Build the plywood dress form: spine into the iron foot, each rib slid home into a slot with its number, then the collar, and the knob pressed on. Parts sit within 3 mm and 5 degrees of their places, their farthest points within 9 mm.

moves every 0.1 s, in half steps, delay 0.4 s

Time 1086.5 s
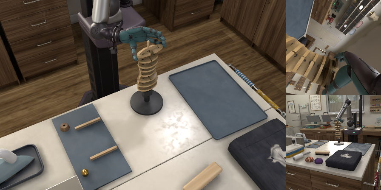C549 R507695468550502414586485549096t515484621i521609623m504609624r488608621l471607601e467624550

Rt501492498i498495503m500506500r500502500l500502499
R500498503t501487497m500507500
Rt501487496
Rt500494498i499497501
Rt500501501
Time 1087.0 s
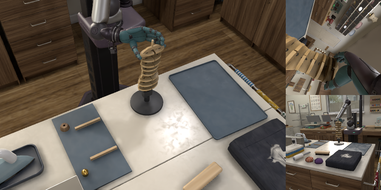C549 R507695468552502414585485551090t514498626i522608622m504599625r488604621l472603603e467624550

R494500500
R492500500500500497500t500502501i500499501r500496500l501497502
Rt500509503i501495502m500498501r500494500l501495503
Rt500503501i501498501m500498500r500498500l500499501
R493500499501498499500
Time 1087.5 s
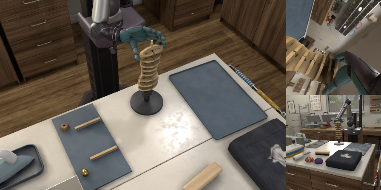C549 R508694468552502414585485551096t515486622i520605624m504606625r488606621l471605602e467624550

R493498499
hold
hold
R497500500i500499500
Rt499503501i500501500r500496500l500498501
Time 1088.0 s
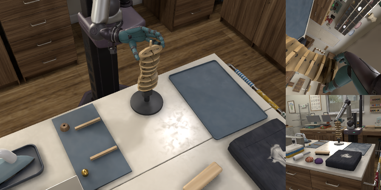C549 R507694468552502414585484551096t515491624i521604625m504604626r488602621l472601604e468624549

Rt500511503i500498501m500498500l500497501
Rt500522504i500493502m500495501
Rt501532503i500485504m500492501
Rt501535501i499479504m500492500r500499500
Rt501530501m500495500
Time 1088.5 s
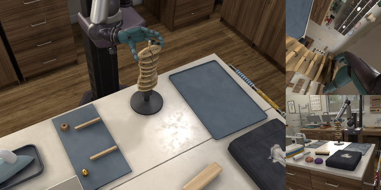C549 R506694468553502415584483552096t515489623i521602625m504604625r488602621l472601604e468625548

Rt501522501i498483504m500495500r500498500
Rt501519501i498480504m500496500
Rt502527500i498475504m501494500
Rt502530499m501494500
Rt502532499i498475504m501493500l499502499
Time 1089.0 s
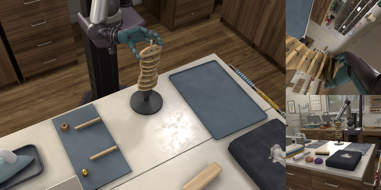C549 R506695468553502415584483552086t515500626i522604625m504598626r488599621l473595607e468625548

hold
hold
Rt503531499i497474504
hold
hold
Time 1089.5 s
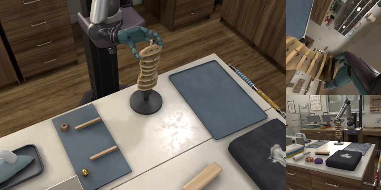C549 R506695468553502415584484552085t515500626i522603625m504597626r488597621l473594607e468625548

hold
hold
hold
hold
hold
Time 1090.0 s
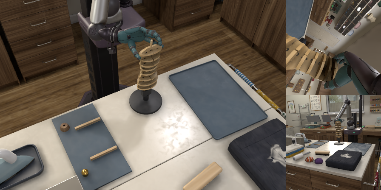C549 R506695468553502415584484552085t515500625i522604625m504597626r488597621l473594607e468625548

hold
Rt504530499i497473504
hold
hold
hold
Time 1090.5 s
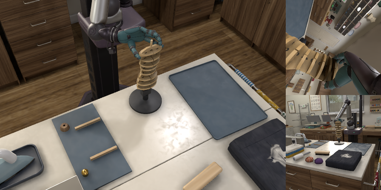C549 R506694468553502415584484552085t515500625i522604625m504597626r488597621l473594607e468625548

hold
hold
hold
hold
hold
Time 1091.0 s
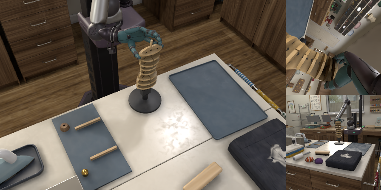C549 R506694468553502415584484552085t515500625i521603625m504596626r488597621l473594607e468625549

hold
R495500509t503518501i499484503m501496500l500502499
R490500518t501503501i500497501m500499500l500501500
R484500524t500499500i500502499m500502500r500502500l500502499
R484498524t500497500i500504498m500504500r500504500l500504498
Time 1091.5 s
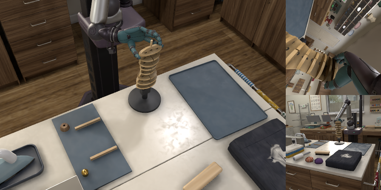C549 R506694468553502415584484552085t514500625i521603625m504596626r488597621l472594607e467625549

R479498529t500493498i500510495m500510499r500509499l500508496
R474498538t500483493i500522485m500516494r500519493l500519488
R467498549t502477488i500521485m500519491r500515494
R466498553t501484491i500507493r500511494
R470498546t498494495i500498501r500506496l499506495
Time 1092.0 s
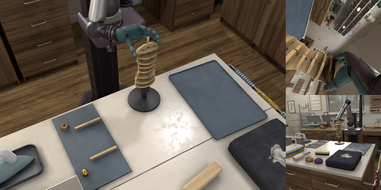C549 R504694472553502415584484552093t515494625i521605624m504600626r488601621l473597606e466624550

R478498534t499500499m501502498
R487498521
R493498510i500499501
hold
hold
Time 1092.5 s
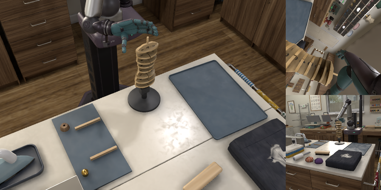C549 R498694480552502415584483551096t515473614i521622613m503620617r488620613l472617593e464623556

hold
R504500496t501503502i500494504m500495504r500495504l500494505
R509500487t501512507i500488508m500489508r500489508l500488509
R516500476499502501500i500488508m500488508r500489507l500489508
R522500469500502503500t500508505i500493504m500494503r500494503
R526500462499504504500t500504502i500496502m500496502r500496502
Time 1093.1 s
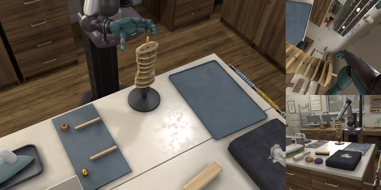C549 R497694482553502415584483552096t514474614i521620615m504620616r488621612l472617592e463622558

R529500462t500503502i500498501
R524500465t500500499i500496502m500497501
R520500472500502503500t500498500i500495502m500495501r500496501l499500500
R509500481501500499500t500504501r500495501
R499498489t500503502m500497500
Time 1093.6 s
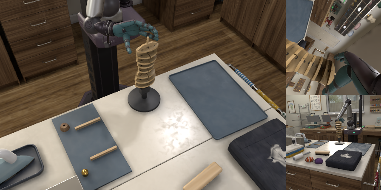C549 R500694478552503414585484551096t515486622i521608623m504609624r488610620l473602604e464623556

R494500495501500496500t500504501l500502499
R491500498t500502501
R494500500501500499500t500502501
hold
Ri500499500
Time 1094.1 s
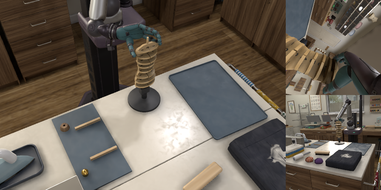C549 R504694472551503414585485550096t515489623i521603625m504602626r488603622l472599605e465623553

Rt500502501i500501500r500496500l500498501
Rt500509502i500497501m500497500r500495500l500497502
Rt500523503i500491502m500494500
Rt500535503i499484503m500491500
Rt501530502i499482503
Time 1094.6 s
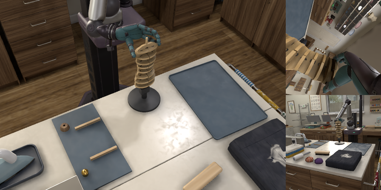C549 R503694472551503414585484550096t515491624i521602625m504602625r488603622l472601604e466624552

Rt500495499i499495501m500503500r500502500l500503499
Rt500499499i499499500m500498500r500498500l499500500
Rt500508501i499496501m500496500l500499500
Rt500522502i499493502m500493500
Rt501535501i499484504m500491500
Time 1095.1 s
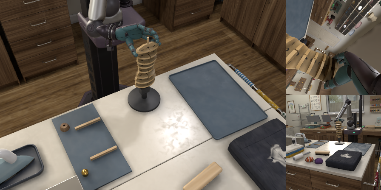C549 R503695472551503414585484550087t515499626i522605625m504597625r488598622l472597606e466624552

Rt501543498i499478504m500488499
Ri499476505m500486500
Ri498473505r500499500l500500501
Ri497472505
hold
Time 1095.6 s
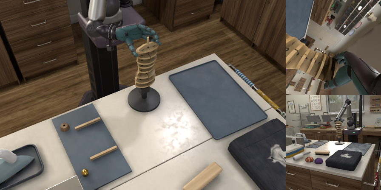C549 R503694472551503414585484550085t515501626i522606624m504597625r488597622l472597606e466624552

hold
Rt500520501i498487504m502494500
R499500499t501500500i501500500m501500500
Rt500498500i500502499m500502500r500502500l500502499
R499500499t500497500i500508497m500504500r500505500l500504498
Rt500495499i499506496m500511500r500510500l500505497
Rt500492498i498506496m501512499l500505497
Rt500492498i498500499m502507499l500504498
